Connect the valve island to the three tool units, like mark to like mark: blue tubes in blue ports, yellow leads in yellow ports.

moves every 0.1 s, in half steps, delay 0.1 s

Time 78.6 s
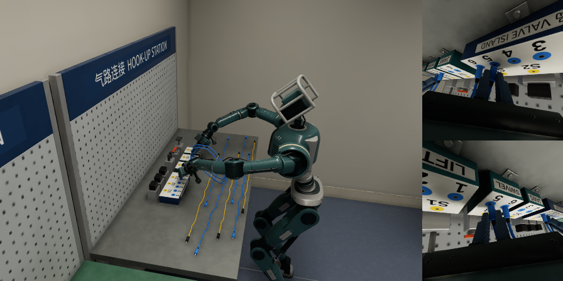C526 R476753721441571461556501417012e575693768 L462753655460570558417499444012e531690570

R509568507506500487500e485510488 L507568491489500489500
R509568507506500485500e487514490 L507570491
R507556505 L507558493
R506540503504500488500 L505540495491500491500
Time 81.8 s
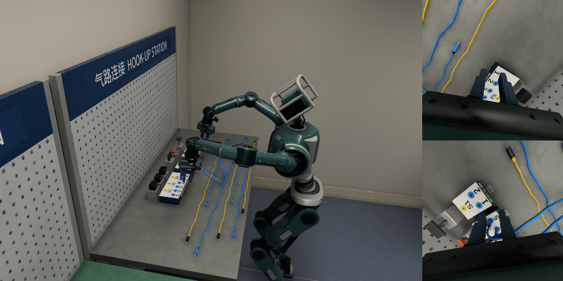C526 R495737730488598513584517448024e568669755 L475730601485599493403484483024e541667559

R537540509531488480500e481502473 L515506399463514491500e510520473
R535538509529486480500e480516481 L513510401463514491500
R535540507529486478500e480522481 L512522407465514491500
R535536507531488480500e478526481 L511532415465514493500e507526479
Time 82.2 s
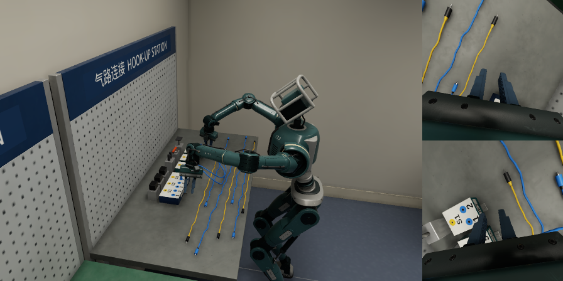C526 R504747732502593537592513462024e563672749 L478732577488593466401487499024e545671552

R535536507531488480500e478530481 L510546423463514493500e500536484
R535536507529486480500 L509560433465514493500e496544487
R533536508531486480500 L508574441465514493500e490542497
R531532508531488480500 L507582446465514493500e488550500
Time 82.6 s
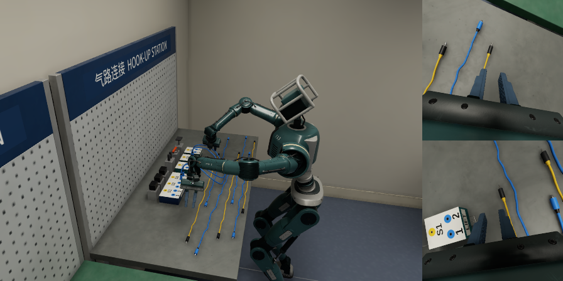C526 R510754734510583555596507472024e559676746 L480743563488583446401493510024e544677550

R528528506524490483500 L505576458469512494500e485550506
R520522505518492486500 L502558468478510495500e489542505
R512512504511494493500 L502530484488506498500
R504504501 L501510494
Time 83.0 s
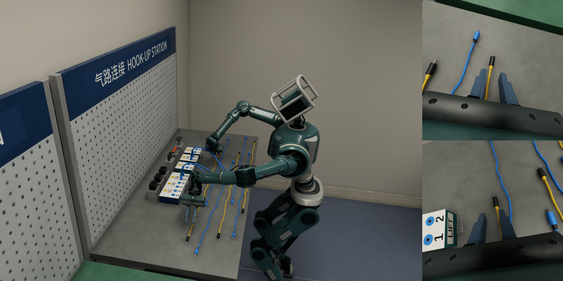C526 R516760735514571569598500480024e555680739 L480757555486571431402500519024e542687550

R502498500500500500500
R500500500
hold
R502502502 L500502498
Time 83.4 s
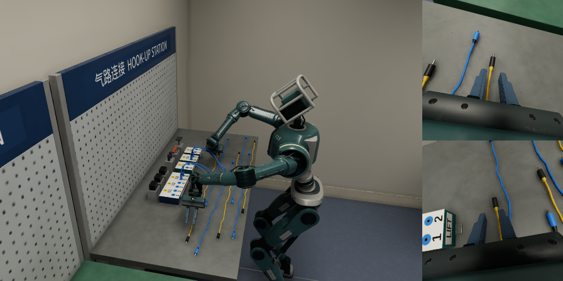C526 R516760735513571569598500481024e555680739 L481758555486571431402500520024e542688550

R507514521 L497514479
R515530540e512520534 L493528459
R518542549e514534544 L492538451e512530487
R516544544500498498500e513536538 L492540455e509532489
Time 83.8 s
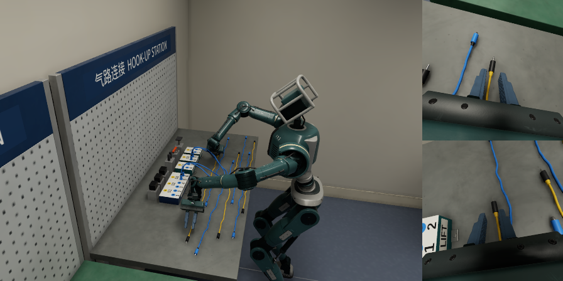C526 R518764740514571569598500480024e556682742 L480762549486571431402500519024e543690549

R510540530e509536525 L494538469
R504532515e504536515 L498532484
R501520508 L499520494
hold
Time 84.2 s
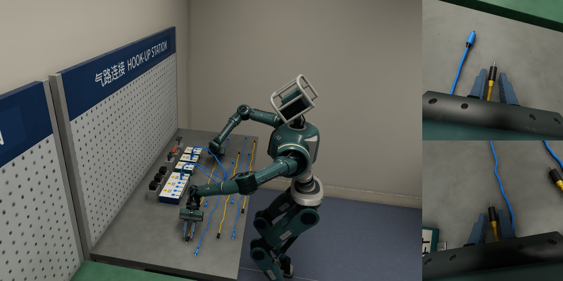C526 R520771746513570570598500481024e559690748 L479769543486571431402500519024e543695548

hold
R500508502500500500476 L500502502500500498476
hold
hold
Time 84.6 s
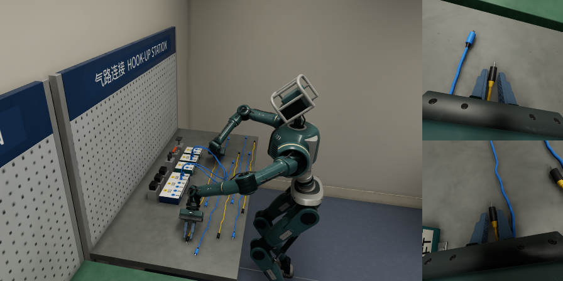C526 R519771746513570570598501481014e559690749 L478769543486571431402500519015e543695548

hold
L500502500
hold
hold
R498490500489504505500 L499472510508496501500
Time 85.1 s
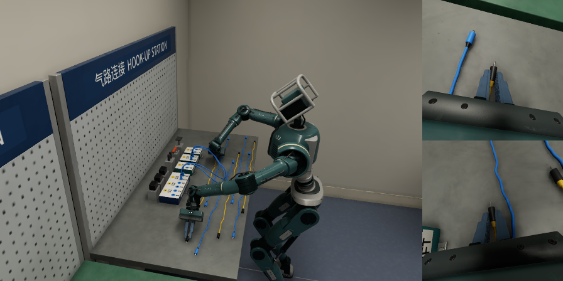C526 R519771746513570570598501481012e559690749 L478769543486571431402500519011e543695548

R493472495481508510500 L495442520518492504500
R487448492476510515500 L494414529528490506500
R485438488474512517500 L493408535531488506500
R483436488471514518500 L490412547533486506500
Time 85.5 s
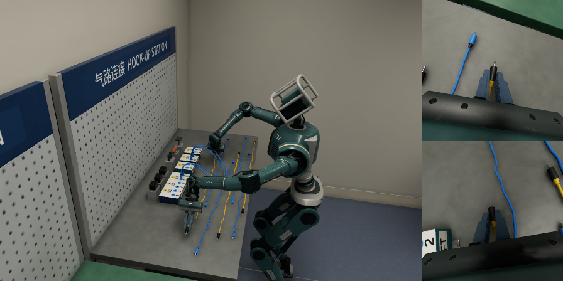C526 R517761744510582557596507474012e564684756 L477753549488582444401493512012e547689544

R483436488471514518500 L486422559533486506500
R479438487473512519500 L483436568533486506500
R476442485473512519500 L482450578535486507500e487476519
R470448482471512518500e522480515 L478464588535486507500e483482522
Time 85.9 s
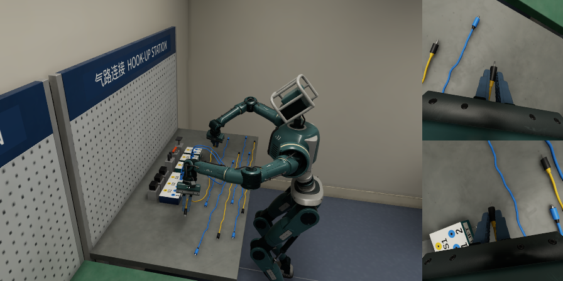C526 R513749742503591540592513464012e569680761 L475740561488592462401488501012e547686545

R466454481471512518500 L475472596533486508500
R458458478471512518500 L474480604533486508500
R454464478473512519500 L474486606533486506500
R449468475473514519500 L472486607535486507500
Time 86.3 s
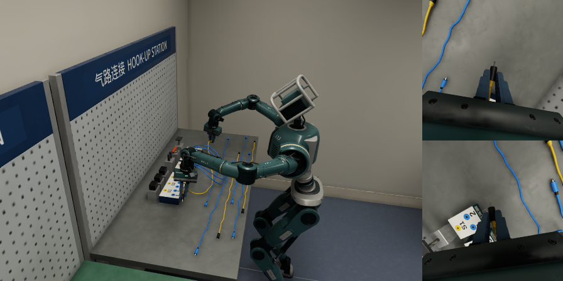C526 R505739737493598520587516453012e573677764 L470734582486598485402484487012e542683550

R445472475473514519500 L472484605535486509500e480496532
R441476472471512518500 L472484605535488509500
R439478472471512518500 L472482605533488508500
R437476472473512521500 L472484605533486506500
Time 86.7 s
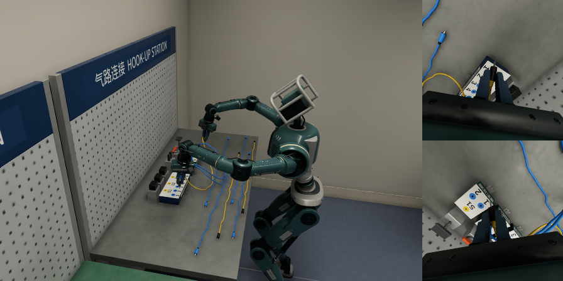C526 R493733732481598501579516441012e572678763 L464730605481598509405484473012e537683558

R439476472473512521500e489504491 L472484605535486507500
R439478472473512521500 L474482606535486509500
R439482472471512518500 L472482605535486509500
R443492474471512518500 L472486605533486508500
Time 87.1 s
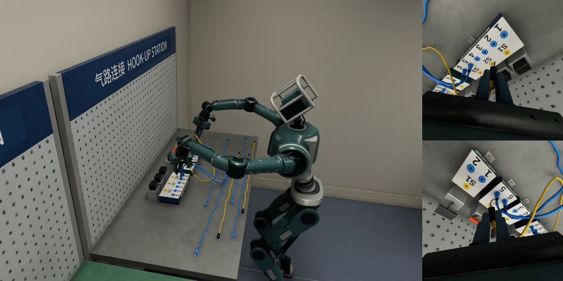C526 R480728726467593484571513431012e569680761 L458726628474591531409488460012e533685566

R446506479473514521500 L472492603533486506500e485514538
R450526479473514521500 L473510601535488509500e488522533
R454542480471512518500 L474536591533488508500
R458560480471512518500 L481566572528490506500
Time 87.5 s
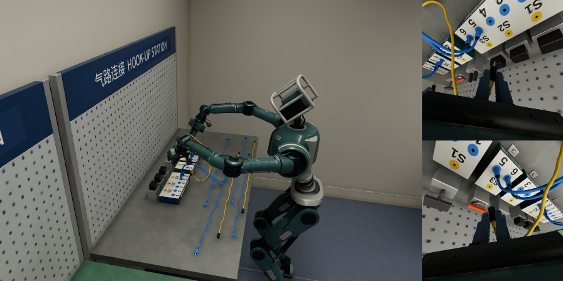C526 R469731721452582469562507422012e567686759 L452727650466579550414495449012e529689574

R464572483475512519500 L487586551520492505500
R477568491484508514500 L492582529512494504500
R489556494491504507500e500532498 L496564514506498503500
R496532497 L499536504e502516502
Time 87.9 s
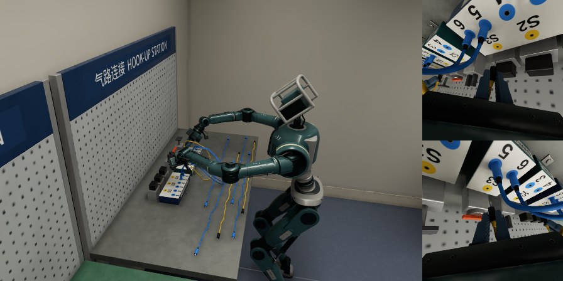C526 R462744718441571461556501417012e566699760 L449743660461571558417500444012e528700579

hold
L500500500500500500500
hold
R500502500 L500502500
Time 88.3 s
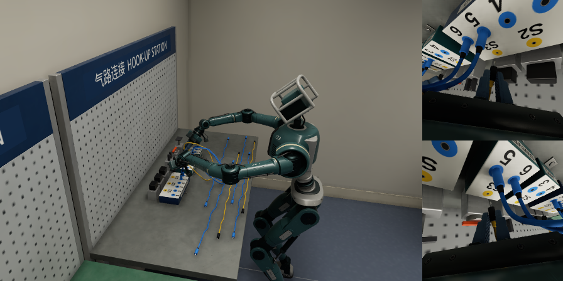C526 R462747718441570461556500417012e566700759 L449746660461571559417500444012e528703579

R500512502 L500512498
R499522504 L499524496
R500522502 L498524498
R500516500 L500516500
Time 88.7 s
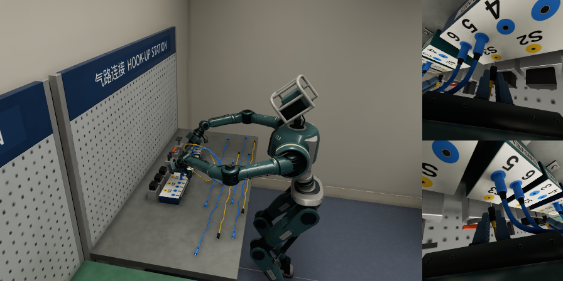C526 R462750719441570460556500417012e566701759 L449749659461571559417500444012e528704579

R500512500 L500512500
R500510502 L500512498
R500512502502500498500 L500512498
R502518502 L502516498498500498500
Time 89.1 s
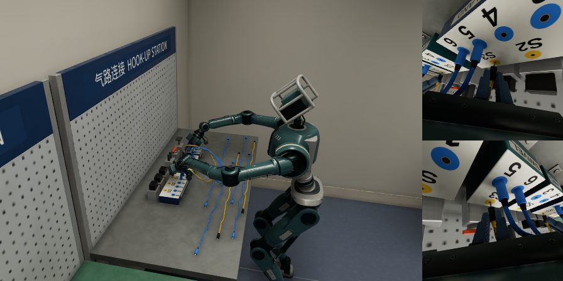C526 R462753719441571461556500417012e566703758 L449752659460570559417500444012e528706579

R504530501503500496500 L503530496495500495500
R506548503503500492500 L504546497493500495500
R508558503505500491500 L505554495491500495500
R507568505508500487500 L505560495491500493500
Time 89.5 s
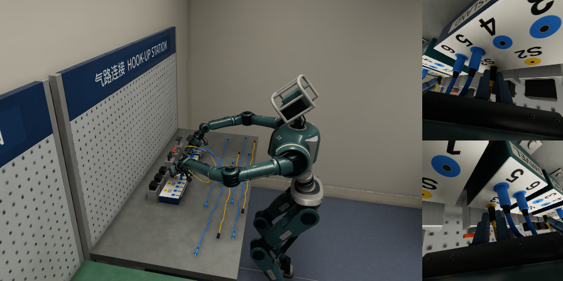C526 R462755719441571461556501417012e566704758 L449754659460571558417499444012e528707580

R508562503506498487500 L505562493489500491500
R508560503 L505560493
R506544501503498490500 L504542497493500493500
R502524500501498494500 L502524498497502496500e498496498
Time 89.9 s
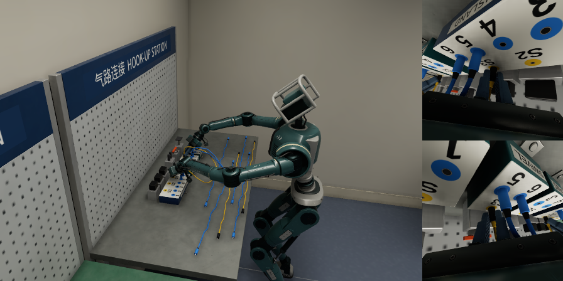C526 R462755719441571461555501417012e565705757 L449755659459570558417499444012e528708581

R500510498501498496500 L500508500497502496500
R498496498500500498500 L500496502498500498500
R498494498 L500492502
hold
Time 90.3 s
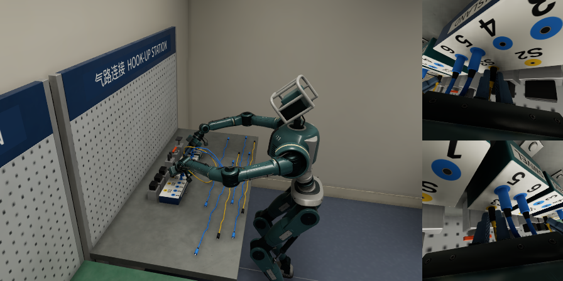C526 R462755719442571461556500417012e566705758 L449755659460571558417500444012e528707580

hold
hold
R500496498498500502512 L500494502502500500512
hold
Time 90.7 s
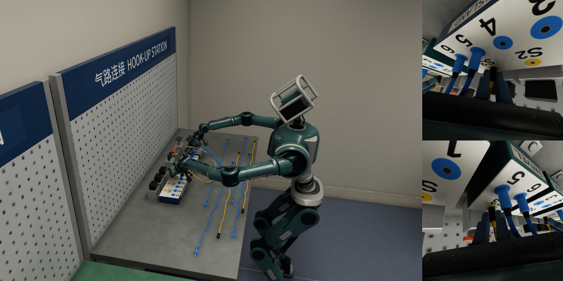C526 R462755719442571461556500417017e566705758 L449754659461571558417500444013e528706580

R502502500 L500496502
R504500501 L503504494
R517482510502498500500e514480520 L513482481498500500500
R532456520504498497500 L520454468494502499500
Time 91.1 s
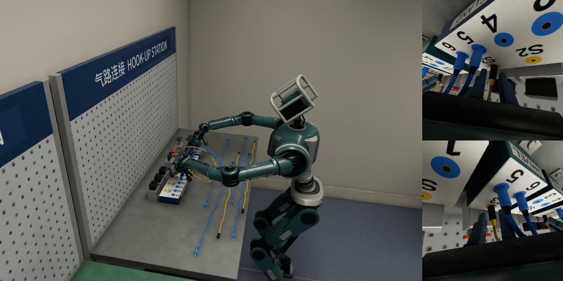C526 R463754720442571460556500417024e567704760 L450752658461571558417500444024e529705578

R533428523513496492500 L523426467486506498500
R528420518522490485500 L520414470476510495500
R526426516527488481500 L521418466469514494500
R530434514527488479500 L528434459465514493500e499434504
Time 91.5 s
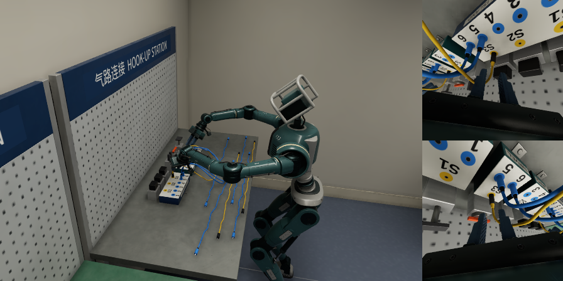C526 R469738723451581468562506421024e568692762 L455735651466581549414494450024e529694574

R543450514529488482500 L537456446465514491500
R555466513529486482500e508452501 L547472434467514492500
R569484515529486480500e519458511 L555488422467514492500
R577492516527488479500 L560498415467514494500
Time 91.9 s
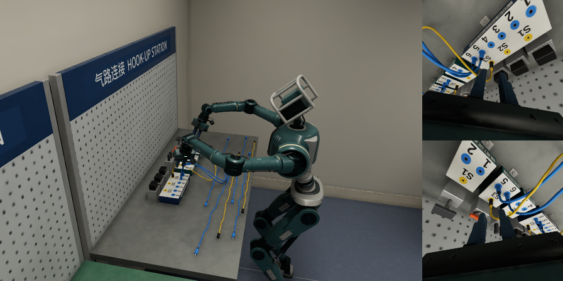C526 R479730726463591480569513429024e569684762 L463728640474591532409488460024e531686571

R583500517527488479500 L562504411467514494500
R587506515529488480500 L562506409467514492500
R591508516529488480500 L565506408465514491500
R589506516527486481500e526476516 L564506410465514491500
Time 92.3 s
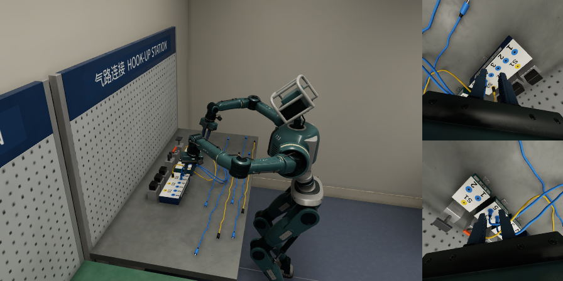C526 R499731730480598500578517440024e576677767 L478729618481598508405483475024e538681558

R588506518527486479500 L564506410465514493500
R589504516529488480500 L562504409467514494500e534490456
R591506516529488480500 L565504408467512492500e538492455
R589506516527488479500 L565504408467512492500e538496459
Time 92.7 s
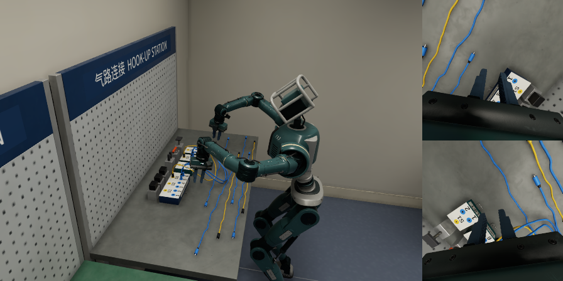C526 R519732734492598520586517452024e581673770 L492730599485598484402483489024e545679548

R583512515527486479500 L562506411465514491500
R579518514529486480500 L560510413465514491500
R573528516529488480500 L555522418467514492500
R567538515529488480500 L553534422465514491500
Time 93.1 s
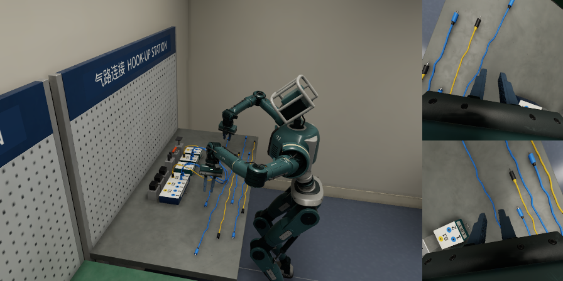C526 R536736737503592540592513464024e583672771 L504733580487592462401487503024e554681539

R559552512529488482500 L548548430465514493500
R551562511527488481500e470514482 L541562437467514494500
R545572512527488479500 L535576446469512492500
R541576511527486481500 L530584456469512492500
